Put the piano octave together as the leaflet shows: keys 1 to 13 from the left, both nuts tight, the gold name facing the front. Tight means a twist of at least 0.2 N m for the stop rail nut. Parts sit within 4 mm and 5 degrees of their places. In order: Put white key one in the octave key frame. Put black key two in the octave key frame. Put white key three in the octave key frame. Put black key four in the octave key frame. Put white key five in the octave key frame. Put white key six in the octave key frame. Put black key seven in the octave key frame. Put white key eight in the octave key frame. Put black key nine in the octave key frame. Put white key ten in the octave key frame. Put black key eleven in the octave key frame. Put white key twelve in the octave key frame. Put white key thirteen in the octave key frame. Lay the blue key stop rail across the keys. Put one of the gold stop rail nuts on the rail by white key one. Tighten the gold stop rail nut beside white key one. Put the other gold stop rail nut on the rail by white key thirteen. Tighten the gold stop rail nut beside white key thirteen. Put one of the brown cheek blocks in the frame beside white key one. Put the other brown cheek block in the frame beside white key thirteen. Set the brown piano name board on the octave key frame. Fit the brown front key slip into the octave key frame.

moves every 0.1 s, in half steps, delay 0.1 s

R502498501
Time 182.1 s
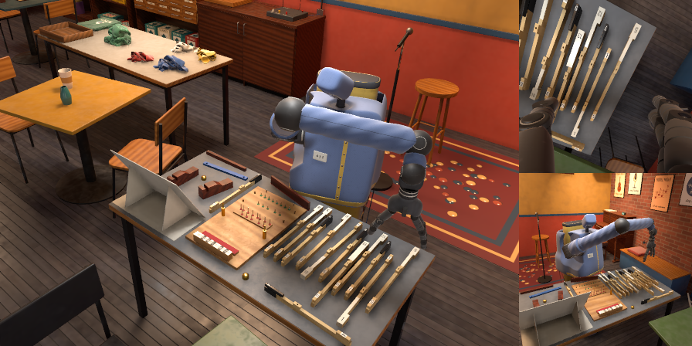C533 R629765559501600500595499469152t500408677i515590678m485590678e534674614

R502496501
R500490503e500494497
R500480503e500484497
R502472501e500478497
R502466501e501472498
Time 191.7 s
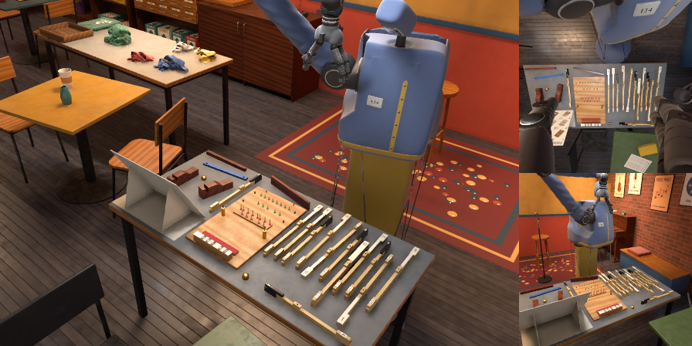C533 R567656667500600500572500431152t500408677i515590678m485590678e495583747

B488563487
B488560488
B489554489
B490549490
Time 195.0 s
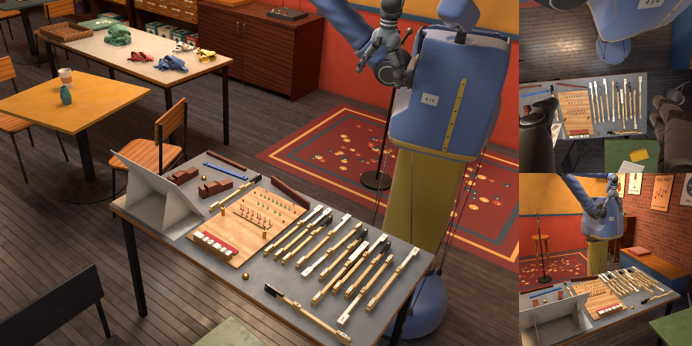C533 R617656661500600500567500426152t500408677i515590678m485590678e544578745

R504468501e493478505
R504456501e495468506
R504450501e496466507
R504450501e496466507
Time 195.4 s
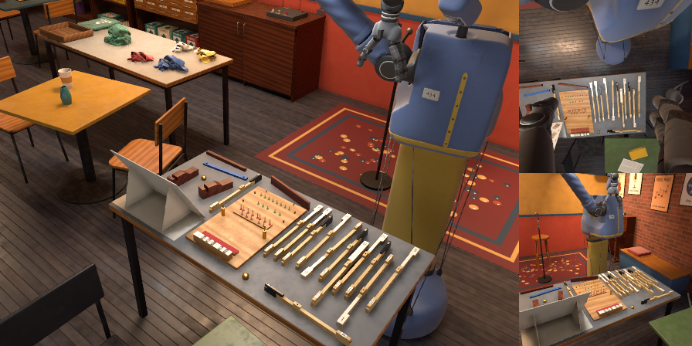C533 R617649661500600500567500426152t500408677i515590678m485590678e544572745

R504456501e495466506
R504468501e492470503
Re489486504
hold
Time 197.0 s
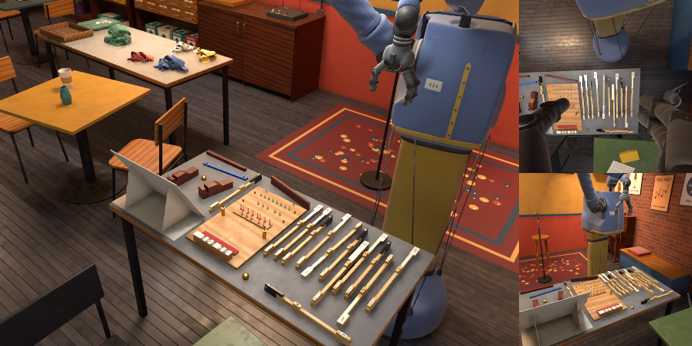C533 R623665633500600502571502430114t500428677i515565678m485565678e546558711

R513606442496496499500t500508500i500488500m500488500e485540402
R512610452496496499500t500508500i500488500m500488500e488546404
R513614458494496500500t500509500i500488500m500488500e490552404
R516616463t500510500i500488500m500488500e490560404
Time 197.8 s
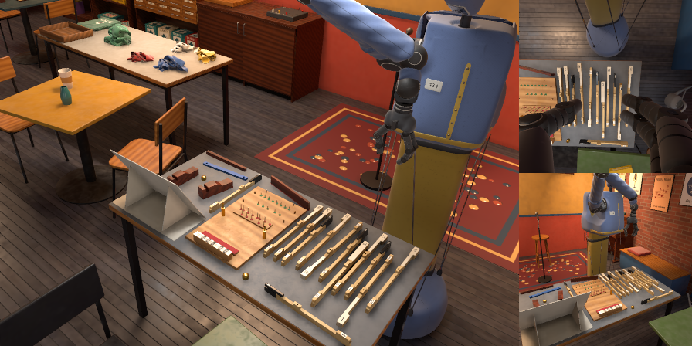C533 R628713612500600501574501433065t500449677i515537678m485537678e546578662

R516618466497498500500t500512500i500488500m500488500e501586416
R516618466497498500500t500512500i500489500m500489500e503592420
R515618468497498500500t500512500i500495500m500495500e505592427
R515618465497498500500t500512500i500496500m500496500e508594433
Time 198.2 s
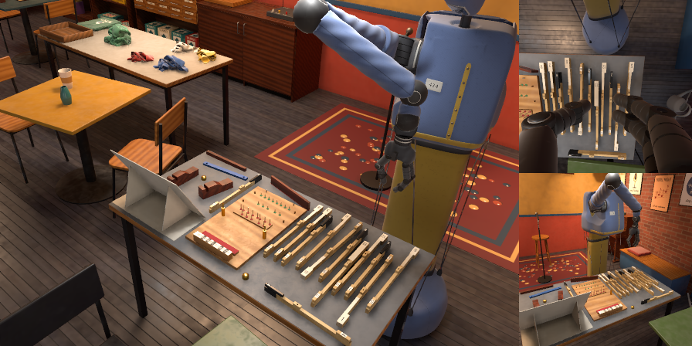C533 R631743603500600502575501434033t500466677i515521678m485521678e548596641

R515616465t500512500e507596440
R515618465497498500500t500505498i500494498m500494498e513598442
R515618465t500503500i500499500m500499500e512598450
R515620465497498500500t500506498i500496499m500496499e518600452
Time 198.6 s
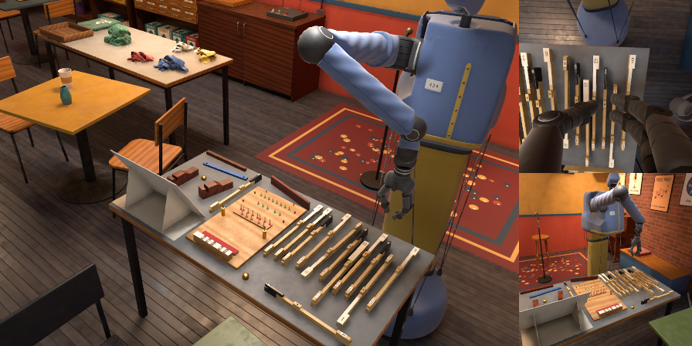C533 R634770595500600502576501435017t500478676i515517677m485517677e552617626

R515616465497496500500t500513496i500492497m500492497e521598457
R513608469t500501500i500501500m500501500e519594466
R512596471t500496502i500505501m500505501e513584476
R510572479i500506502m500506502e498578493
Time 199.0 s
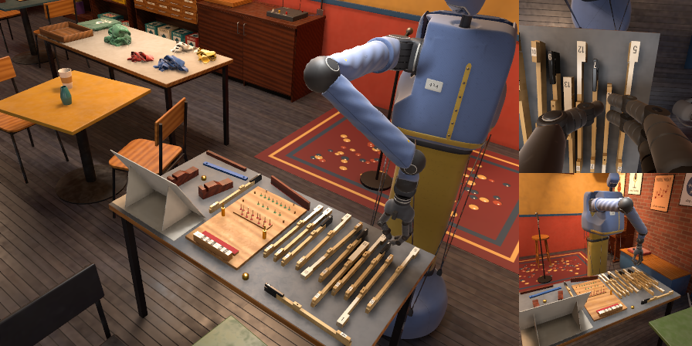C533 R636795588500600502577501436008t500484675i515514676m485514676e558638615

R505542488e485572508
R501518496497498500500e484544510
Re492514506
hold
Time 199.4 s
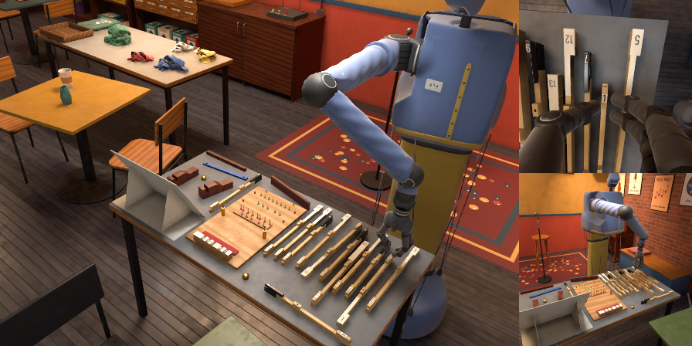C533 R637804585500600501578500437016t500480676i515518678m485518678e557652614

R504498501
hold
hold
R500498500
R498498499
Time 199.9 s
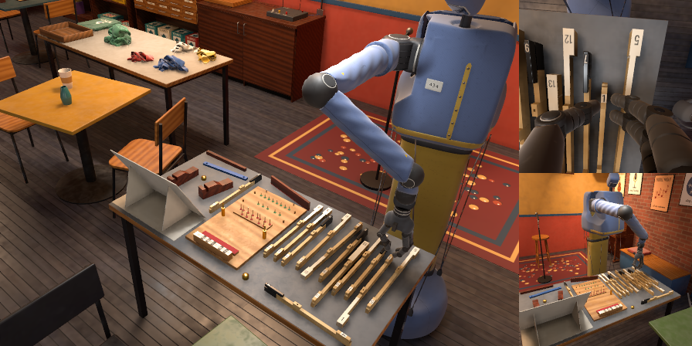C533 R637804585500600500578500437016t500480676i515518678m485518678e557652614

hold
hold
hold
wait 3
R502508501e491522508
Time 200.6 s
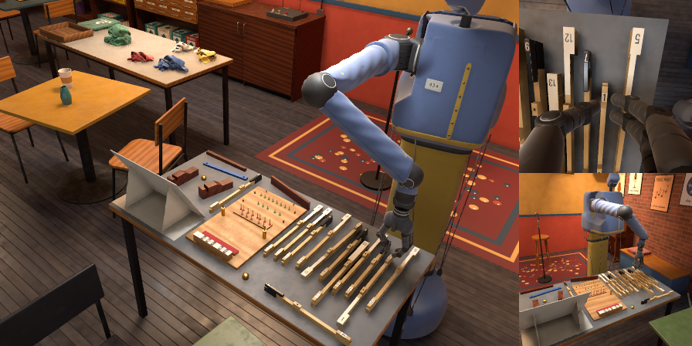C533 R637804585500600500578500437016t500480676i515518678m485518678e557652615

R499522502499502502500e487544512
R499536502e484560515
R500546500
R500540500
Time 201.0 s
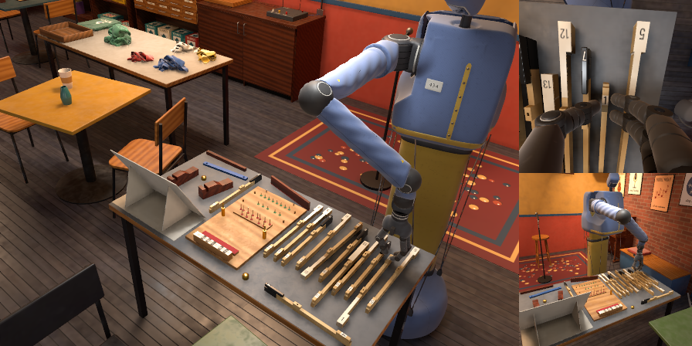C533 R636810585500600500577500436016t500480676i515518678m485518678e555660617

R503526500
R503512503
R503502503
hold
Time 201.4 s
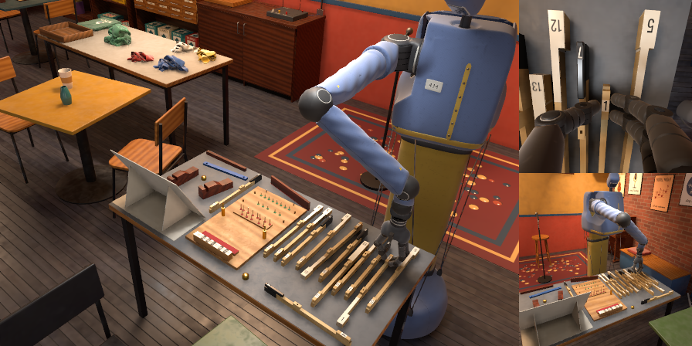C533 R636816585499600500577500436016t500480676i515518678m485518678e555666617

hold
Rt500504500i500496500m500496500
hold
Rt500504500i500496500m500496500
Rt500499500i500499500m500501500
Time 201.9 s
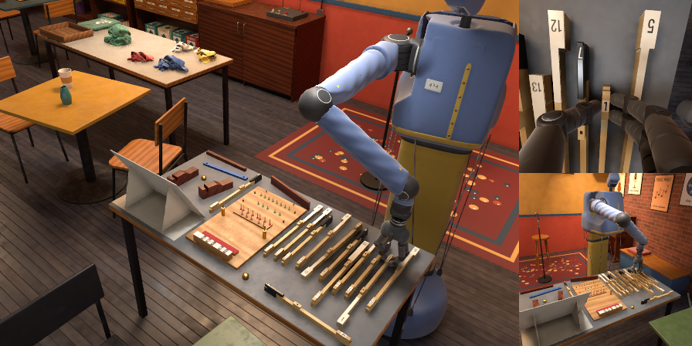C533 R636816585499600500577500436011t500482676i515516678m485516678e555666617

Rt500508497i500494498m500494498
Rt500517493i500488495m500487495
Rt500523488i500483492m500482492
Rt500522489i500483492
Ri500482492m500482492
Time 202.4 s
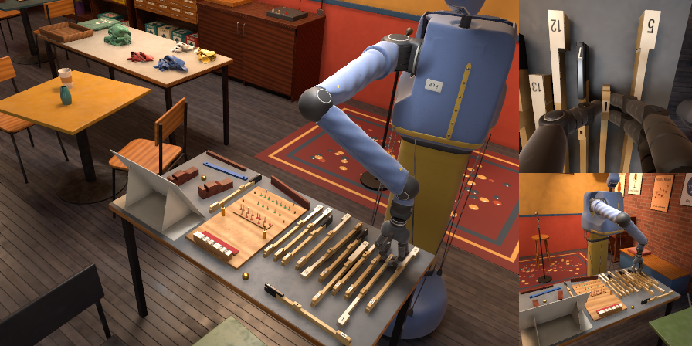C533 R636816585499600500577500436007t500485676i515514677m485514678e555666617

hold
hold
R503482500
R503464500
R502442501
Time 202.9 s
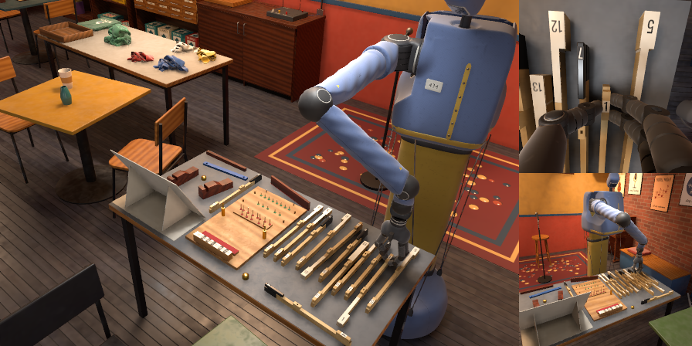C533 R636815585499600500577500436006t500485675i515514677m485514677e555665617

R503426503e489448506
R503434500e490450505
R502458501e493472505
R502478501e496486502
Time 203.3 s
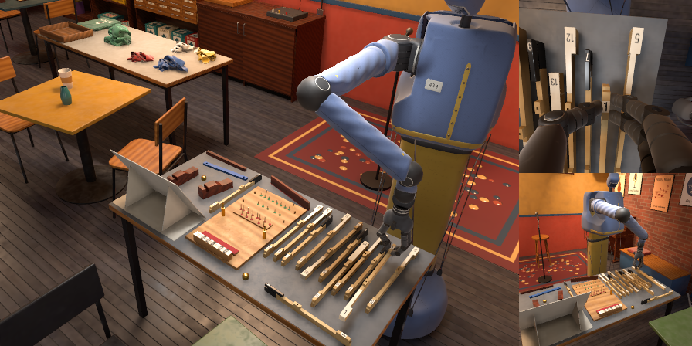C533 R636801585500600499577500436006t500485675i515514677m485514678e553655618

hold
hold
R503498500
R500496500
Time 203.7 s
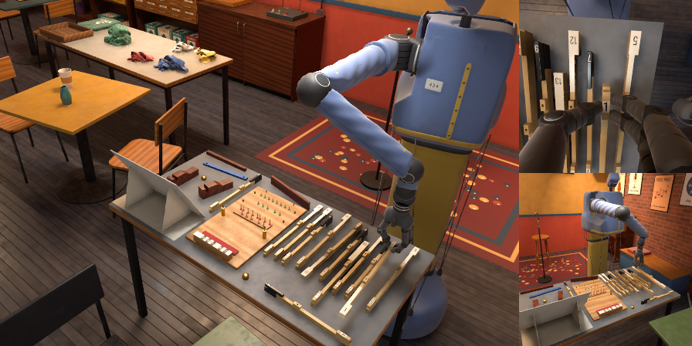C533 R636799585500600500577500436006t500485675i515514677m485514678e553653618

R490496502500494500500
R476494503500484500500
R451492505497470500500
R428490507497456500500e443496556
